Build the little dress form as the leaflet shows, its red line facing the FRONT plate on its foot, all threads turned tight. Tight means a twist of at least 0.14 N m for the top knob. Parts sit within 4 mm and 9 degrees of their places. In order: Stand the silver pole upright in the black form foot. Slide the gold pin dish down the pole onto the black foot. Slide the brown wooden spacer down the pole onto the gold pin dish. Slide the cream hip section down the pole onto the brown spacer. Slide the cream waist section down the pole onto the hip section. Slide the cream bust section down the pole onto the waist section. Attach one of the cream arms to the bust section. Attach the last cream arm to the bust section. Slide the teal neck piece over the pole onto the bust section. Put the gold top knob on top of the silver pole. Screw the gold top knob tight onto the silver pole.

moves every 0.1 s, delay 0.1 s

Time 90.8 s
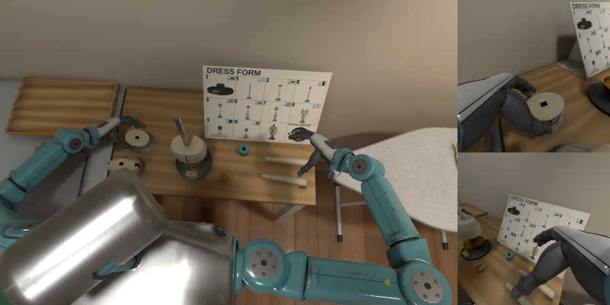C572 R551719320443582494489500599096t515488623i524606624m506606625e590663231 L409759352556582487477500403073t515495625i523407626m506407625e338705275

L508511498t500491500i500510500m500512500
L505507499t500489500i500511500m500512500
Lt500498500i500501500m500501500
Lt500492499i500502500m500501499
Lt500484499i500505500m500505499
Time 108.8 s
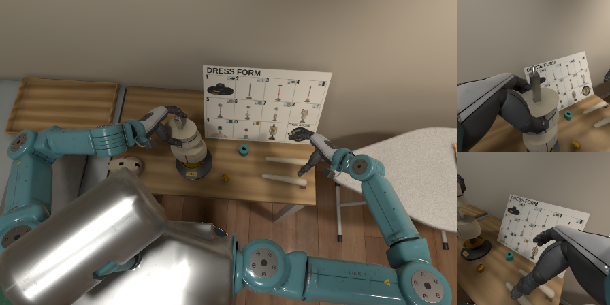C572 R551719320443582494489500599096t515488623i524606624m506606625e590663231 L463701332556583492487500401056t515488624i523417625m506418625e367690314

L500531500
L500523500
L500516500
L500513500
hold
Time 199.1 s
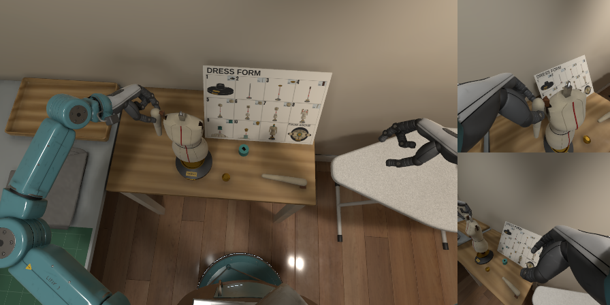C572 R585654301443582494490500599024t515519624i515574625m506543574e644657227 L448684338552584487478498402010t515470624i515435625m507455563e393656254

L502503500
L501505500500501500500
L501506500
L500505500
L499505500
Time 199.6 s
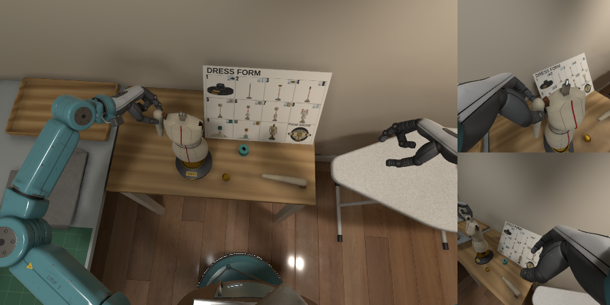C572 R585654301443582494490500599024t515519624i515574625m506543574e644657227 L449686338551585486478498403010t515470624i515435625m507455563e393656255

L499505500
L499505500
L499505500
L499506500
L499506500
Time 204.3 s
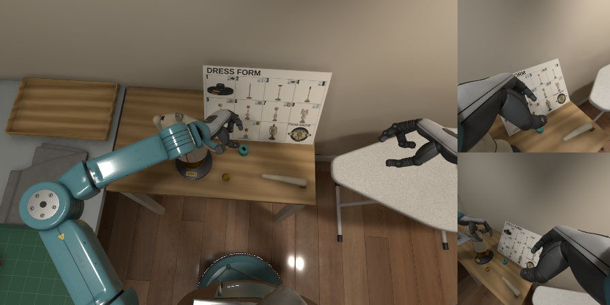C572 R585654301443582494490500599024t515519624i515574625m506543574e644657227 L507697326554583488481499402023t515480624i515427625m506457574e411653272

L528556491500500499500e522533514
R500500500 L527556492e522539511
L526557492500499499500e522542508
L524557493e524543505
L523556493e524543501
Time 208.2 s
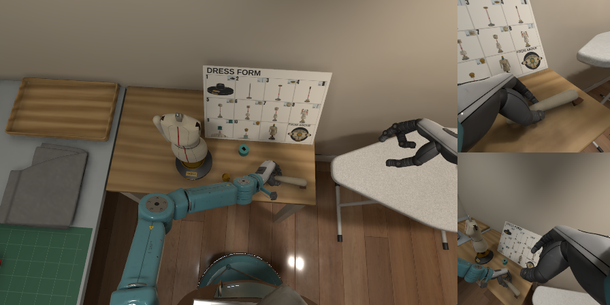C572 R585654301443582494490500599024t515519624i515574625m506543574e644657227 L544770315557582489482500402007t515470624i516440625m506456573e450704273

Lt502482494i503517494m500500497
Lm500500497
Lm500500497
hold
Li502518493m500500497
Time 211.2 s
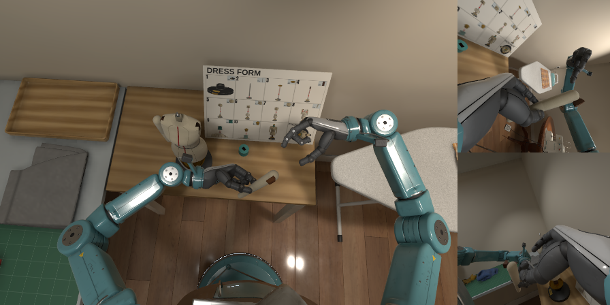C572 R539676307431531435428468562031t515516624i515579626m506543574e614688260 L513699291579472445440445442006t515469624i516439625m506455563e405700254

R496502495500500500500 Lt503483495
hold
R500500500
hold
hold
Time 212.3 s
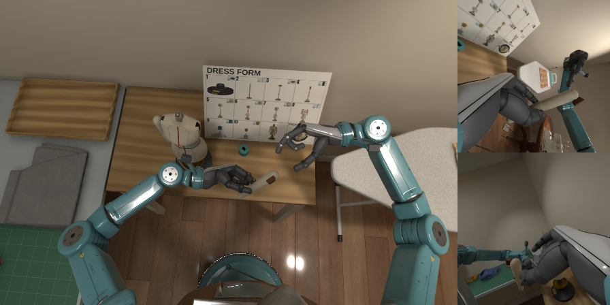C572 R536677304431531434428468561031t515516624i515579626m506543574e614689259 L513699290578471445439445442007t516469624i516440625m506455563e406700254

R495502494499501500500t500501500i500499500
R490505489499502499500
R487506486499502499500 L500500500
R487506486499502499500i500499500
R487505487
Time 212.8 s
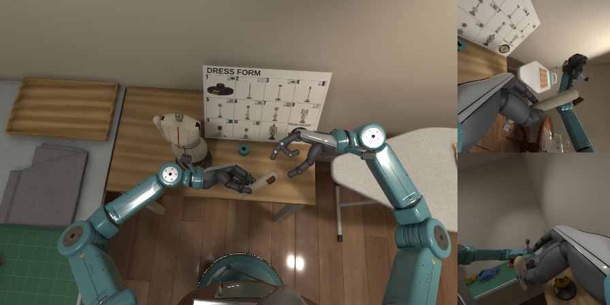C572 R532679300430530436429469563029t515516624i515578626m506543574e616691257 L513699291578471445439445442007t516469624i516440625m506455563e406700254

R488505489500501500500t500503500i500497500
R489505490t500508500i500492500
R490505491t500505500i500494500
R494502494t500506499i500494499m500500499
Rt500501500i500498500m500501500
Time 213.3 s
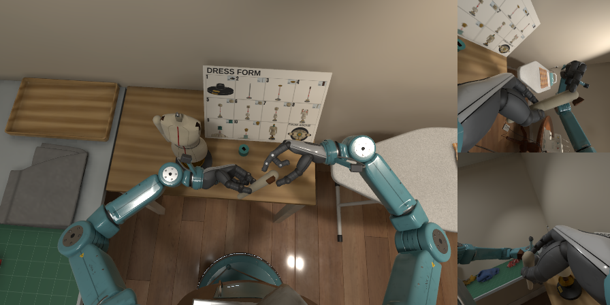C572 R526682295429530437430470564021t515522624i515572626m506543574e617694254 L513699291578471445439445442007t516469624i516440625m506455563e406700254

R500500500t500503500i500495500m500500501
Rm500500501
Rt500504500i500495500
Rt500504500i500495500
Rt500504500i500495500
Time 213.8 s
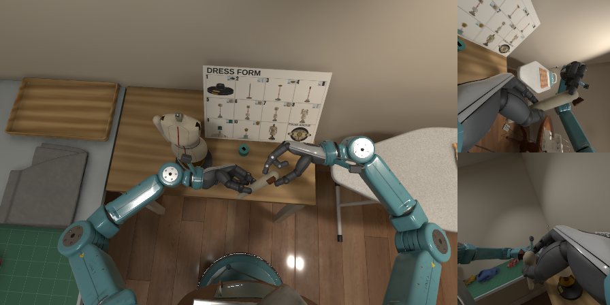C572 R526682294429530437430470564014t515526624i516566626m506544575e617694254 L513699291578471445439445442007t516469624i516440625m506455563e406700254

Ri500496499
Rt501511497i502489496m500500497
Rt502518494i503482493
Rt502521493i503481493m500500497
Ri503481493m500500497
Rm500500497
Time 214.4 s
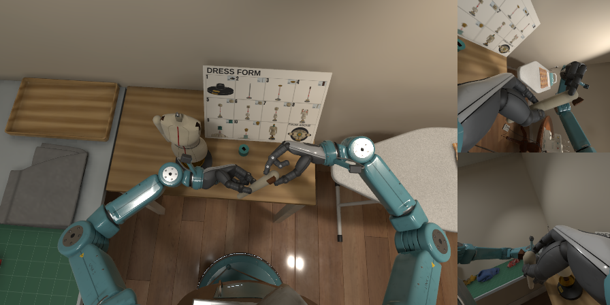C572 R526682294429530437430470564011t515528624i516564625m506544572e617694254 L513699291578471445439445442007t516469624i516440625m506455563e406700254

Rm500500497
Rm500500497
Rt502516496i501483495m500500497
Rt501510498i500489497m500500497
Rt501508498i500492498m500500497
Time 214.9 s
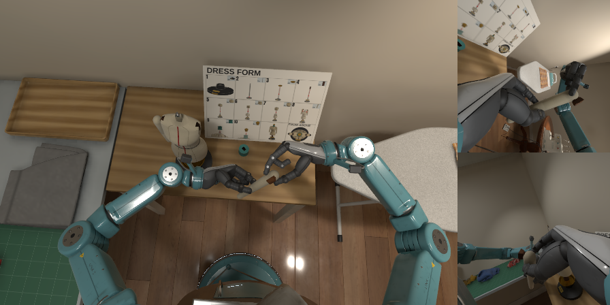C572 R526682294429530436430470564011t515528624i517564625m506544567e617694254 L513699291578471445439445442007t516469624i516440625m506455563e406700254

Rm500500497
hold
Rt501510498i500491498m500501498
Ri501490497
hold
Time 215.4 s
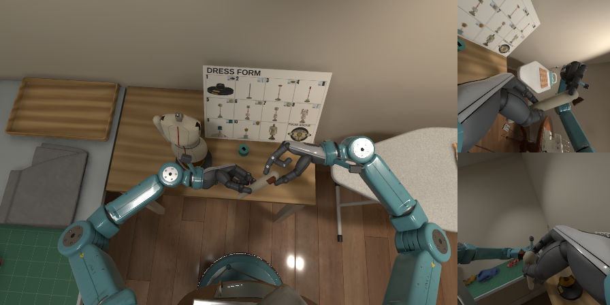C572 R526682294429530437430470564012t515527624i516564625m506544563e617694254 L513699291578471445439445442007t516469624i516440625m506455563e406700254

Rt502511498i502489497
Rt502512497
Ri502489497
Ri501488497
Rt501513496i501487496
hold
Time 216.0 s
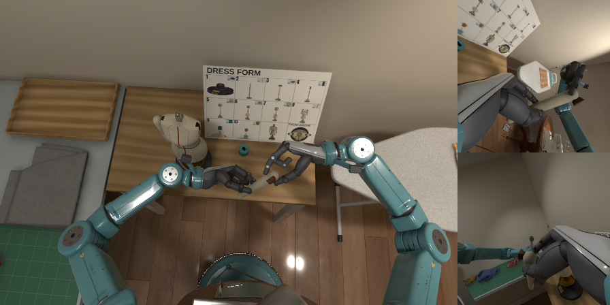C572 R526682294429530437430470564012t515528624i515564625m506545563e617694254 L513699291578471445439445442007t516469624i516440625m506455563e406700254

hold
Rt502514497i502486496 Lt500491497i501509497
Rt502514496 Lt499500500i500501500
Rt502515496i502485495 Lt500501500i500499500
Lt500502500i500498500
Li500498500
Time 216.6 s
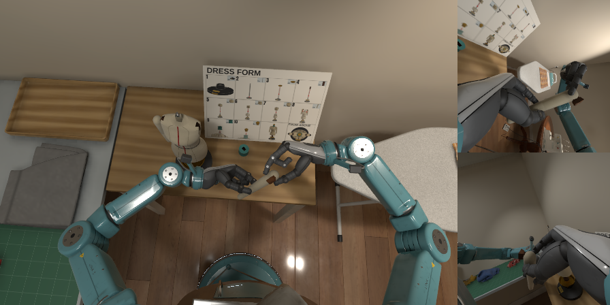C572 R526682294429530437430470564012t515528624i515564625m506545563e617694254 L513699291578471445439445442009t516470624i516438626m506455563e406700254

Rt502516496i503484495 Lt500503500i500498500
Lt500508500i500492500m500502503
Lt500509500i500490500m500502505
Lm500501509
Lm500500506
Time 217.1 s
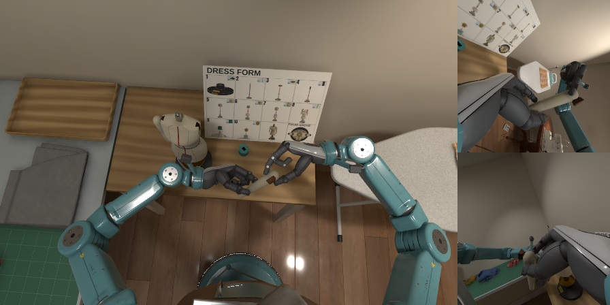C572 R526682294429530437430470564012t515528624i516564625m506545563e617694254 L513699291578471445439445442021t516478624i516429626m506457567e406700254

Lt499501500i499498500m500499506
hold
hold
hold
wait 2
L496502503
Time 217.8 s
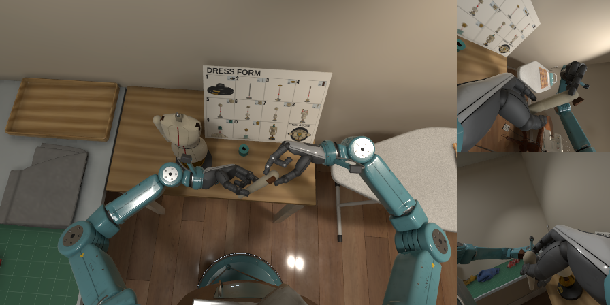C572 R526682294429530437430470564012t515528624i516564625m506545563e617694254 L513699291578471445439445442025t515480624i515425626m506456574e406700254

L488505508
L480507514
L474509517501499501500
R498500503501502499500 L471510515504497506500
R495499508502506498500 L468511508508493513500e476477489
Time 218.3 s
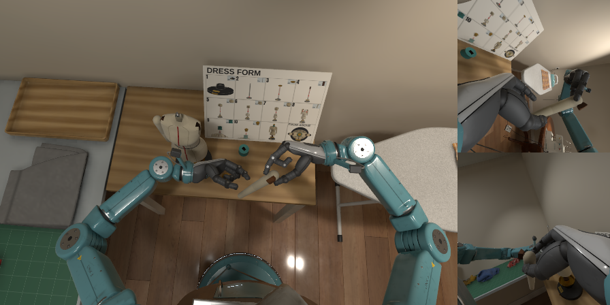C572 R526682295429531437430470564012t515528624i516564625m506545563e617694254 L504703297579473446441445441025t515480624i515425626m506456574e404701253

R490498513504511496500 L464510502512490519500
R486498518506515493500 L459511498514489521500
R483497522507517491500 L455511496515489522500
R482497523506519489500t502518495i502483494 L452512496515489523500
R481497523504520488500t502520494i502481493e505463511 L450510499515488523500
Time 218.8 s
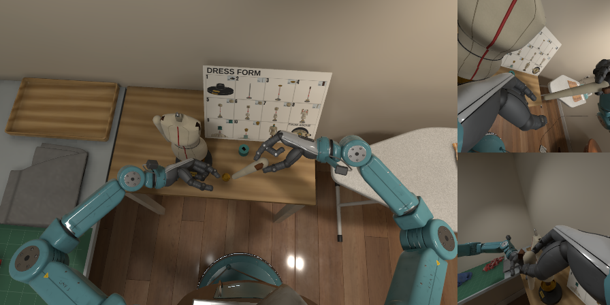C572 R519681304421544458443471577011t515528624i516564625m506545563e618689256 L484710297591514460473446420025t515480624i515425626m506456574e389685242

R481497522503520488500e502454513 L450509501515488522500
R482497522502520488500 L449508504515489522500
R481498521500519488500i503481493 L448507508514489523500
R481498519498519487500 L448506512514488523500
R480499519497520487500 L448505516515488522500
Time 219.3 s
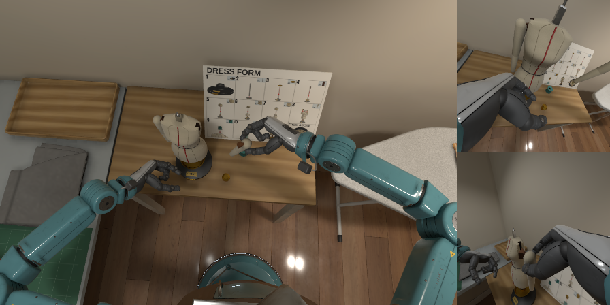C572 R509681316423562486466479592011t516528624i515563625m506545563e617667262 L457716301581557489511467406025t515480624i515425626m506456574e380668226

R480498519496521488500 L451504517514489521500
R480499518494521490500 L455503518513490519500
R481499515493520490500 L463502516510492516500
R481501512492520491500 L473502512507494512500
R481502509491518492500 L484501508505496508500
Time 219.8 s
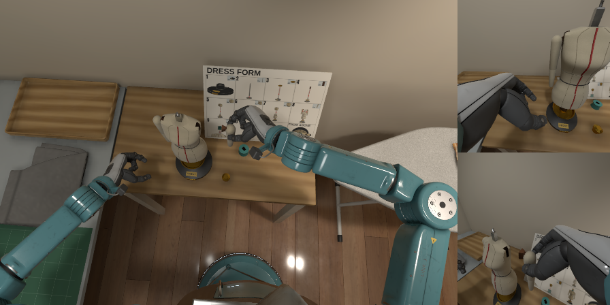C572 R499681326436576504498493600011t516528624i515563625m506545563e601656271 L433719310558580517534495406025t515480624i515425626m506456574e378661218

R481502507491516494500
R481503506494512496500t501517495i503484495 L499500501
R481505504497506498500t500511497i502490497e471494504
R485504503499502499500t500509498i501492498
R492502502
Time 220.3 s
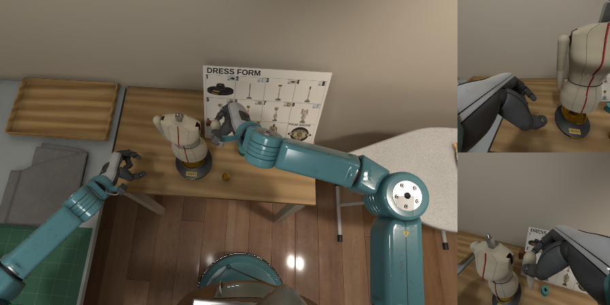C572 R490683329443582508519503598012t516528624i516564625m506545563e582651275 L430719312553582521536500407025t515480624i515425626m506456574e378661218

R498500500t500509498
hold
hold
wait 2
R499500500
R497500501500499499500
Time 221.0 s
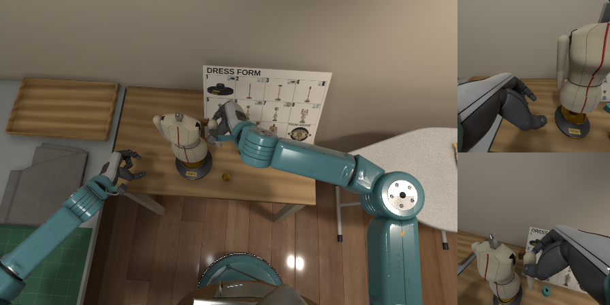C572 R489683330443582508519503598012t515527624i515564625m506545563e580651276 L430719312553582521536500407025t515480624i515425626m506456574e378662218

R495501501
R494501501500499499500
R494501501500499499500
R494501501500499499500
R494501501500499499500
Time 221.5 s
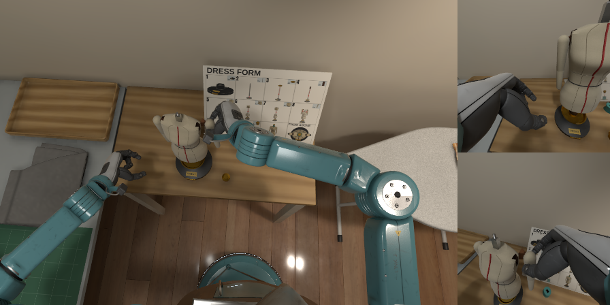C572 R486684330445583507517503598012t515527624i515564625m506545563e577651276 L430719312553582521536500407025t515480624i515425626m506456574e378662218

R495501501499499499500
R495501501499499499500
R495501501500499499500
R495501501500499499500
R495502501500499499500
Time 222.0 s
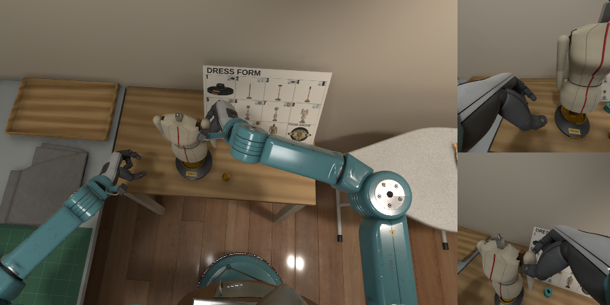C572 R484684331446584506516503599012t515527624i515564625m506545563e574651276 L430719312553582521536500407025t515480624i515425626m506456574e378662218

R497503500
R499504500
R500505500
R500506500
R501506500
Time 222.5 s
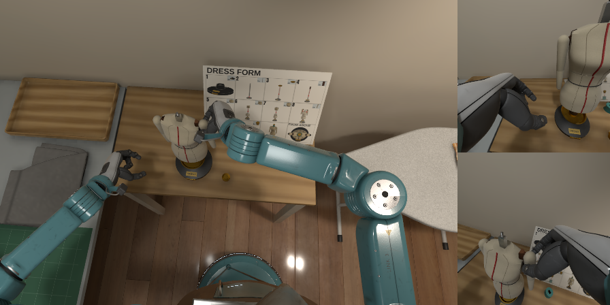C572 R482686331447584505515503599012t515527624i515564625m506545563e572652276 L430719312553582521536500407025t515480624i515425626m506456574e378662218

R501505500
R501505500
R501506500
R502506500
R502506500t499509498
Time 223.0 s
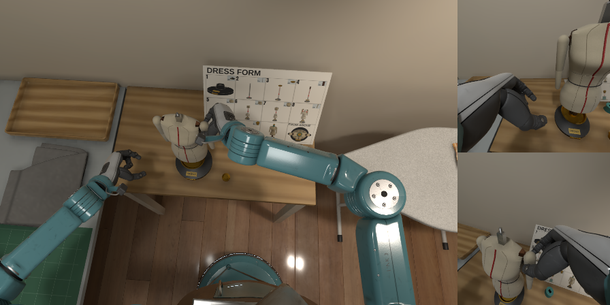C572 R483689331447584505515503599012t515527624i515564625m506545563e573653276 L430719312553582521536500407025t515480624i515425626m506456574e378662218

R501505499
R500505499
R500505500
R500506500
R500505500
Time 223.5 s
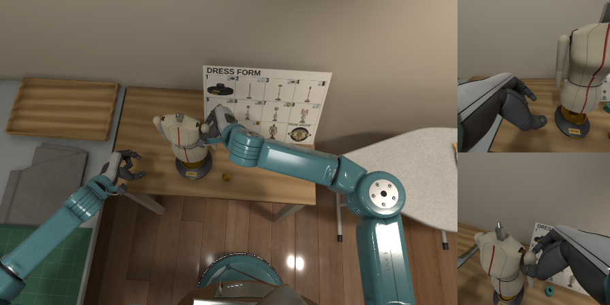C572 R483692331447585505515503599012t514527624i515564625m506545563e573655276 L430719312553582521536500407025t515480624i515425626m506456574e378662218

hold
hold
hold
R500500500t501505499i501496499
Rt501500500i500499500
Rt500499500i500501500
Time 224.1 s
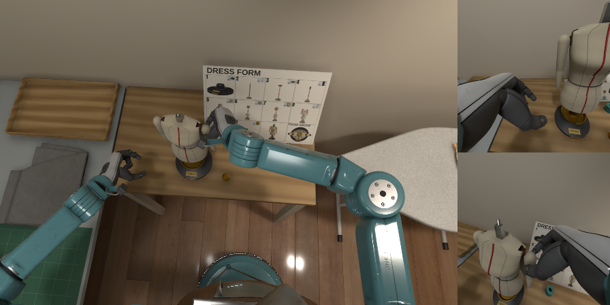C572 R483693331447584505515503599013t514527624i515564625m506545563e574656276 L430719312553582521536500407025t515480624i515425626m506456574e378662218

Rt500498500i500502500
Rt500498500i500502500
Rt500497500i500503500
Rt500495500i500506500m500499504
Rt500496500m500499506
Rt501498500
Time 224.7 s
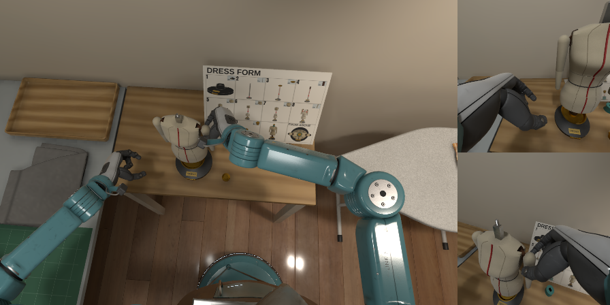C572 R483693331447584505515503599020t514522624i515570625m506544564e574656276 L430719312553582521536500407025t515480624i515425626m506456574e378662218

Rm500500506
R504496499m500500506e504493499
R512488498
R519480498
R524476497
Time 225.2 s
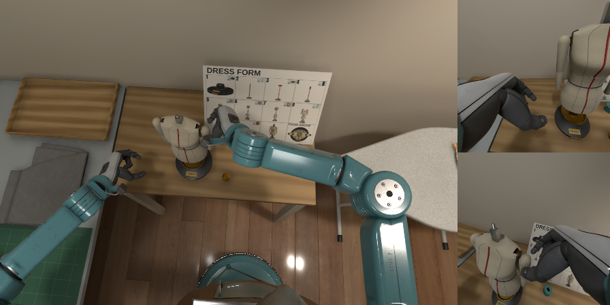C572 R486690330447584505515503599022t515521624i515572625m507544573e576653276 L430719312553582521536500407025t515480624i515425626m506456574e378661218

R526485497500503501500t500495500i500505500m500500501 L500500500
R528507497501509503500t500491500i500510500
R530529497502513505500t500491500
R532545497502513505500e530524496
R534553498502511504500
